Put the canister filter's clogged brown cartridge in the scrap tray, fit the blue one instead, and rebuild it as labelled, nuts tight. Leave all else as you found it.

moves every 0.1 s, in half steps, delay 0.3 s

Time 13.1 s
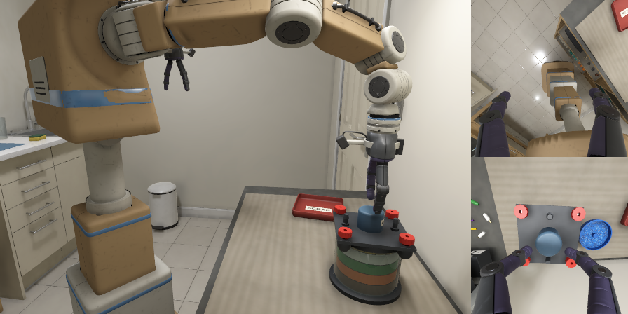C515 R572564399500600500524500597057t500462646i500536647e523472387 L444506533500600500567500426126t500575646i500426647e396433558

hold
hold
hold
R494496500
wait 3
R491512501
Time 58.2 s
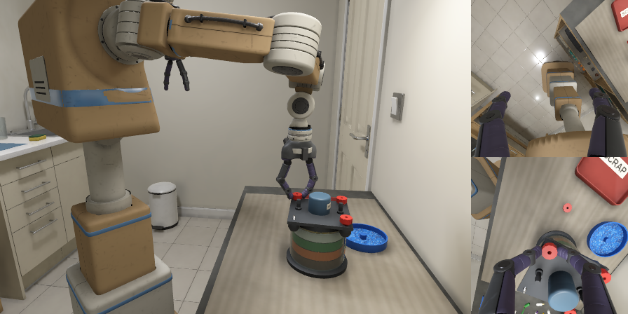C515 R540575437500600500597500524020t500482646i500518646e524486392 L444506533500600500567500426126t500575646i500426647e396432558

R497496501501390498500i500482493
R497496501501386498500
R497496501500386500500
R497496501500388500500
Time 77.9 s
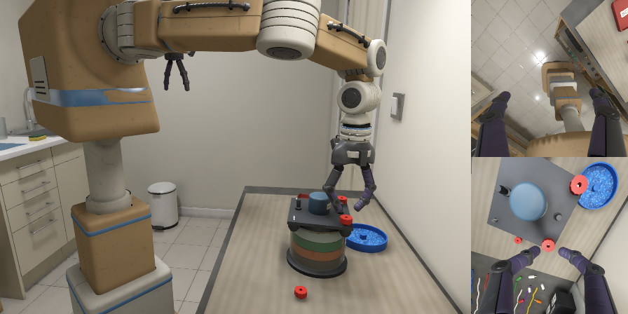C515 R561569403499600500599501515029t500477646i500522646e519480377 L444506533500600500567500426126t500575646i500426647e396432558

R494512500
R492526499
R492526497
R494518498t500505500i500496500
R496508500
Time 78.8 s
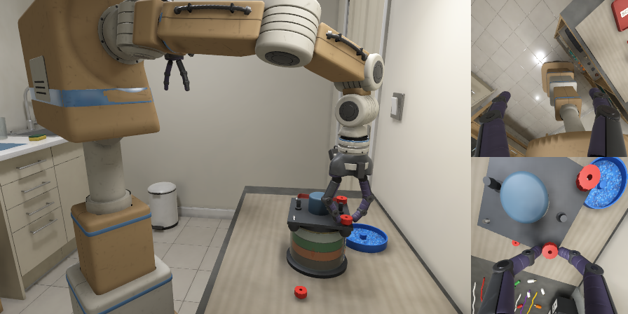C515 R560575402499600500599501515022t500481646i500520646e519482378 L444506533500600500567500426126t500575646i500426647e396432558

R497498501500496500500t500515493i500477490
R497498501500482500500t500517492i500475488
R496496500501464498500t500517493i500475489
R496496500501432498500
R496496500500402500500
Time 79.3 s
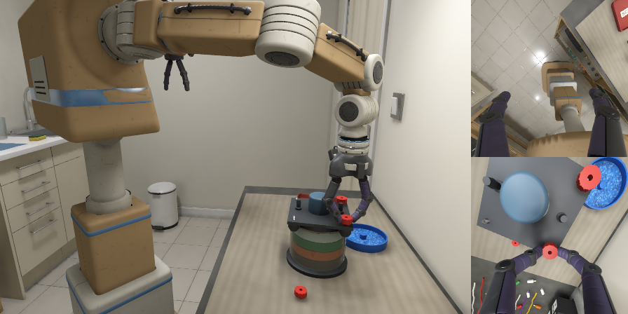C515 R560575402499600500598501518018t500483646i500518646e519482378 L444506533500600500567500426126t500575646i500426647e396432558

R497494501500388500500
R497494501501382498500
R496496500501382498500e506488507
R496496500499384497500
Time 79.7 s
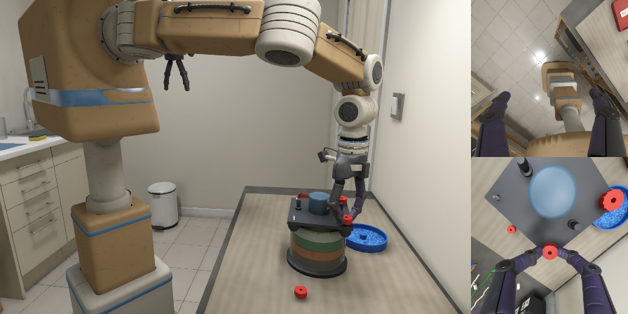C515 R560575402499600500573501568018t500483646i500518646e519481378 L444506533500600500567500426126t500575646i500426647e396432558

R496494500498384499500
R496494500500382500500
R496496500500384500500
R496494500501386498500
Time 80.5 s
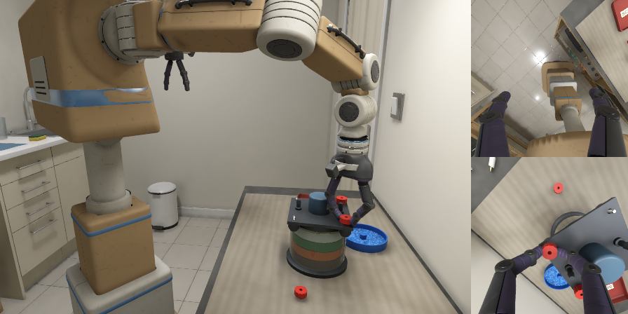C515 R560575403500600500421500562018t500483646i500517646e519479378 L444506533500600500567500426126t500575646i500426647e395432558

R496494500498382499500
R496494500498382499500
R496494500500384500500e502504505
R496494499500384500500 Le507506498
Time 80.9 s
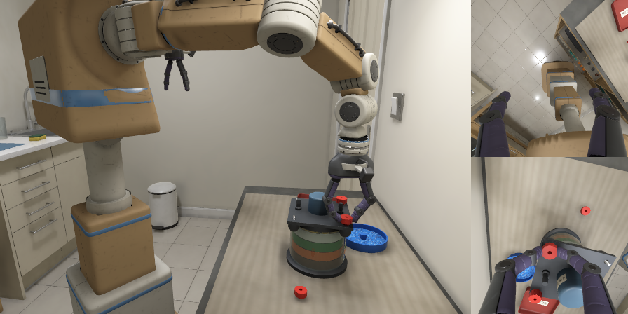C515 R560575403500600500402500480018t500483646i500517646e520477378 L444506533500600500567500426126t500575646i500426647e395432558

R494494498501384498500e501500503
R496496499501386498500
R496494499500386500500
R496494499500392500500
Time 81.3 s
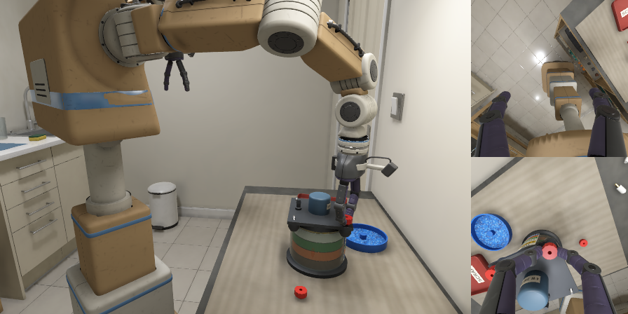C515 R560575403500600500453500412018t500483646i500517646e520476378 L444506533500600500567500426126t500575646i500426647e396432559

R496496499500432500500
hold
hold
hold
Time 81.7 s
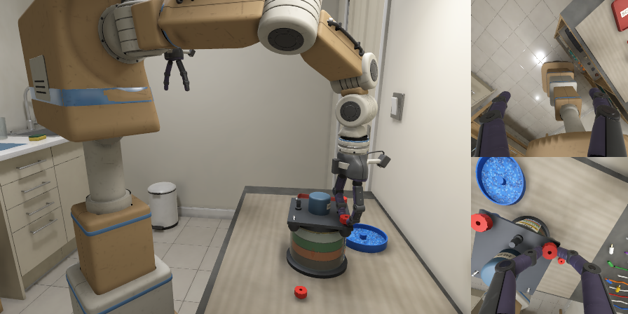C515 R560575403499600500529500404018t500483646i500517646e520476379 L444506533500600500567500426126t500575646i500426647e396432559

Rt500509497i500488496
R496494499500504500500t500501500i500499500
R496494500500514500500t500498500i500502500
R496496500500528500500t500496500i500504500
R496496500500562500500
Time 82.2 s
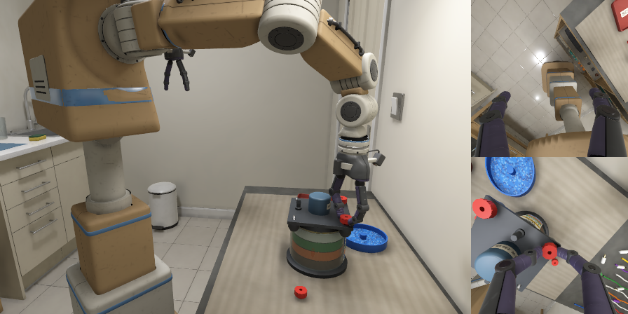C515 R560575403499600500533500406019t500482646i500517646e520476379 L444506533500600500567500426126t500575646i500426647e396432559

R496496500500596500500i500503500
R497496501500612500500t500498500
R497496501500616500500
R496496499500616500500
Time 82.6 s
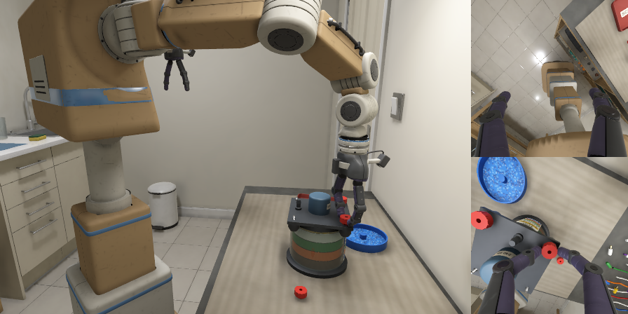C515 R560575403499600501500500400026t500478646i500521646e520477378 L444506533500600500567500426126t500575646i500426647e396432559

R496496499500616500500
R496496500500616500500
R496498500499614502500
R496498500499616502500
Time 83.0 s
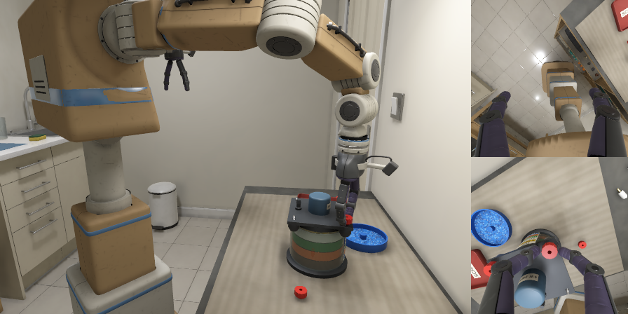C515 R560575402500600501424501435029t500477646i500522647e519479377 L444506533500600500567500426126t500575646i500426647e396432559

R496496500500614500500
R497496501500616500500
R497496501500614500500
R496496500500618500500e504500506
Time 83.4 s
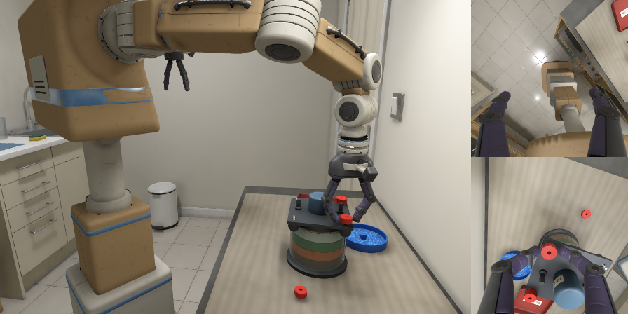C515 R560575402500600500401500515029t500477646i500522647e519481377 L444506533500600500567500426126t500575646i500426647e396432559

R496496500500616500500
R496496500499614502500
R496496500499614502500
R497496501500616500500
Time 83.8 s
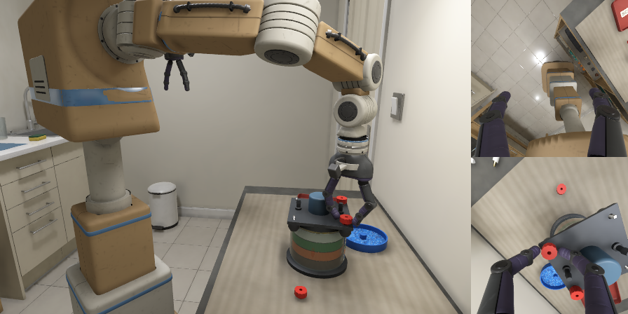C515 R560575403501600500448500585029t500477646i500522647e519481377 L444506533500600500567500426126t500575646i500426647e396432559

R496496499500614500500
R496498499500618500500
R496498500500616500500
R496496500500614500500
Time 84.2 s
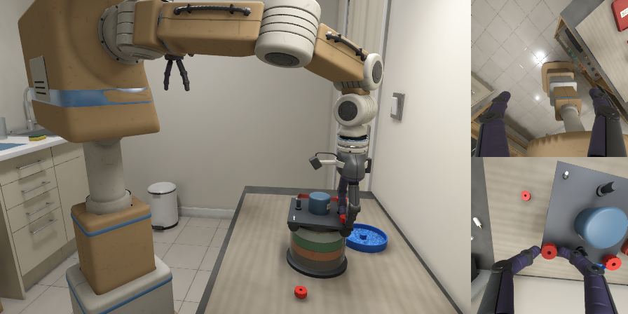C515 R560575403500600499529501596029t500477646i500522647e519483377 L444506533500600500567500426126t500575646i500426647e396432558

R497496501500616500500
R496496500500616500500e502502505
R496496500500612500500t500506500i500495500
R496496500500594500500
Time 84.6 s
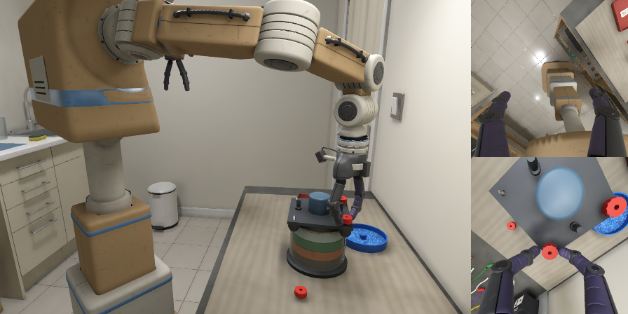C515 R560575402500600499592501540029t500477646i500522647e519485377 L444506533500600500567500426126t500575646i500426647e396432558

R496496500500568500500t500506500i500495500
R496496500500538500500t500501499i500499499
R496496500500512500500t500505498i500491497
R496496500501490498500t500510496i500484494
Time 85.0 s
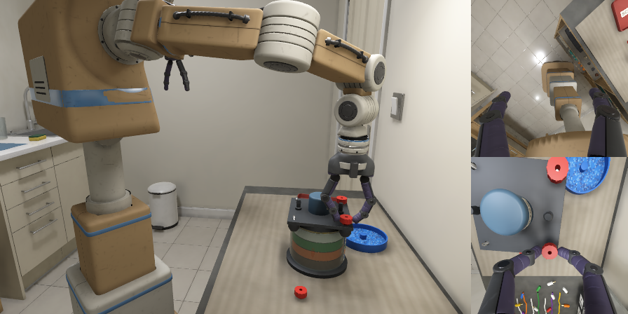C515 R560575402499600500595501467022t500481646i500520647e519485377 L444506533500600500567500426126t500575646i500426647e396432558

R496496500501470498500t500513495i500480492
R496496500500436500500
R497496501500404500500t500513495
R497496501500390500500
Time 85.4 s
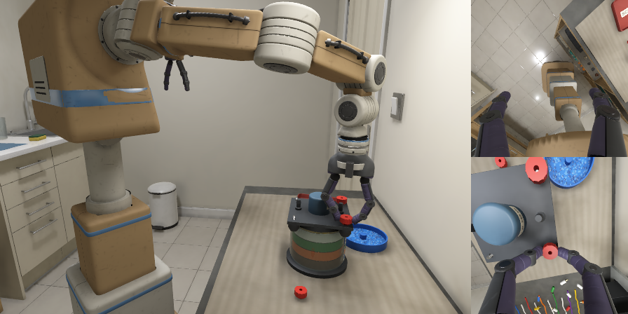C515 R560575403500600500593500463019t500483646i500518646e518485376 L444506533500600500567500426126t500575646i500426647e396432558

R496494500501386498500
R496494500501384498500e505490504
R497496501500384500500
R497494501500386500500
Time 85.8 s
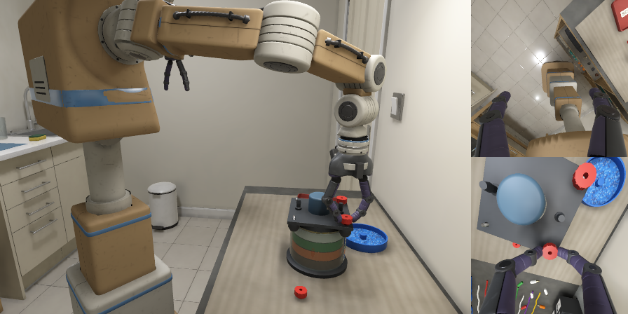C515 R560575402499600500595501531018t500483646i500518646e518484377 L443506533500600500567500426126t500575646i500426647e396432559

R496494500501384498500
R496496500501386498500
R496494500500386500500
R495494502500386500500
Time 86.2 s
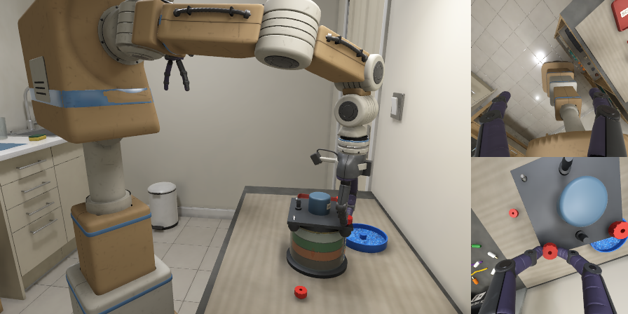C515 R560575402500600500539500592018t500483646i500518646e519483377 L444506533500600500567500426126t500575646i500426647e396433558

R495496502501386498500e504488506
R496494500501388498500
R496494500500384500500
R496496500498386499500
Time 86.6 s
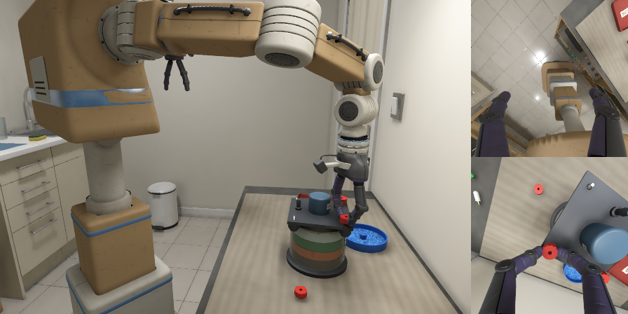C515 R560575402500600500456500590018t500483646i500517646e519481377 L444506533500600500567500426126t500575646i500426647e396432559

R496494500501386498500
R496494500501386498500
R496494500500384500500
R496494500498384499500
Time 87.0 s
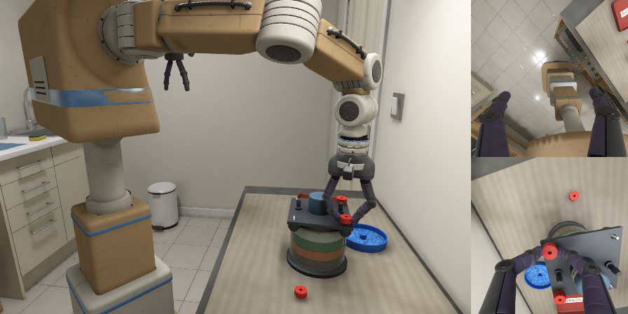C515 R560575403500600500404500526018t500483646i500518646e519480377 L444506533500600500567500426126t500575646i500426647e396432559

R496494500500384500500
R494494500501384498500
R496494500501384498500
R496494499500386500500e508488514
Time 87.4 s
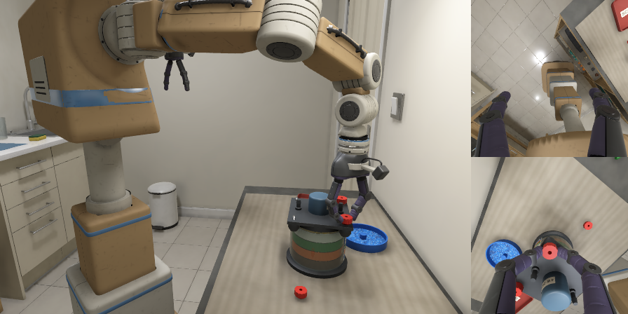C515 R560575403500600500416500445018t500483646i500518646e519479378 L444506533500600500567500426126t500575646i500426647e396432559

R496494499500394500500
R496494499501434498500
hold
R496494499500496500500
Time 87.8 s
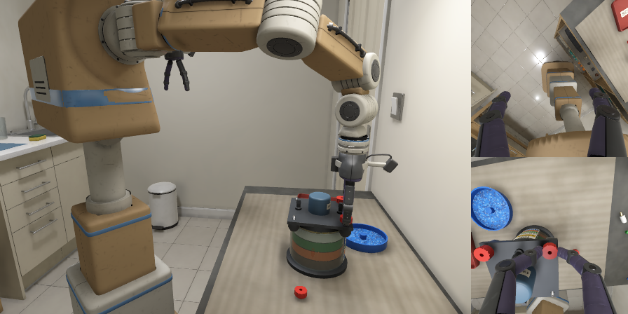C515 R560575403499600500487500401018t500483646i500518646e520477378 L444506533500600500567500426126t500575646i500426647e396432559

hold
hold
R496494499498502499500t500510496i500486495
R496494499498504499500t500503499i500495499
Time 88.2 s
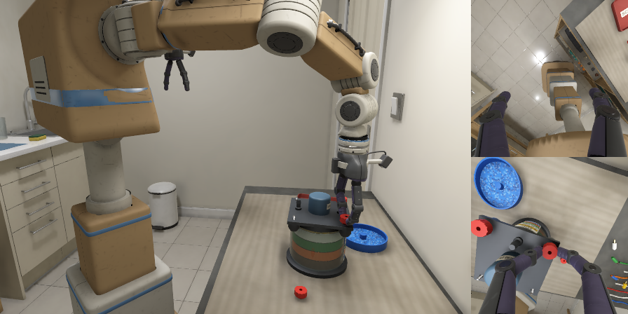C515 R560575403500600501507501400018t500483646i500518646e520477378 L444506533500600500567500426126t500575646i500426647e396432559

R496494499500514500500t500499500i500501500
R496496499500528500500t500497500i500503500
R496496500500560500500t500496500i500504500
R496496500500590500500
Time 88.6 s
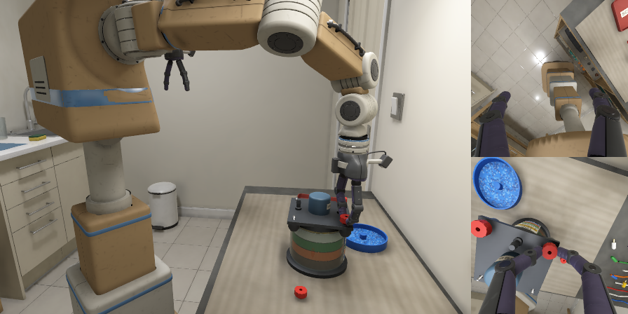C515 R560575403500600500504500400020t500482646i500518646e520477378 L444506533500600500567500426126t500575646i500426647e396432559

R496498500500602500500
R497498501500608500500t500499500
R497498501500606500500
R496498500500608500500i500501500
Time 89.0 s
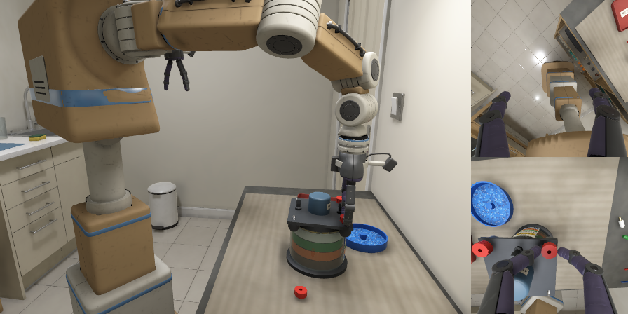C515 R560575402500600500455500411028t500478646i500522647e519478378 L444506533500600500567500426126t500575646i500426647e396432558

R496496500500606500500
R496496500500608500500e502500505
R496496500500606500500
R497496501500606500500
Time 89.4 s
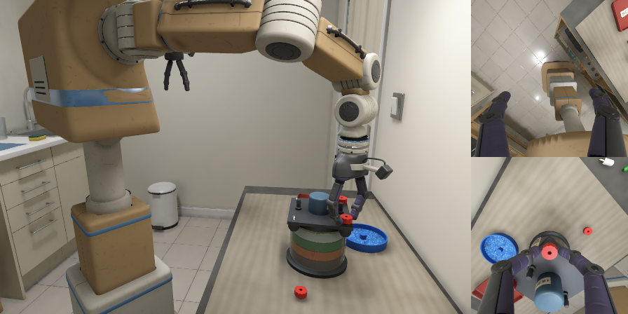C515 R560575402500600500405500470029t500477646i500522647e519480377 L444506533500600500567500426126t500575646i500426647e396432558

R496496500499606502500
R496496500500606500500
R496496500500606500500
R496496500500606500500
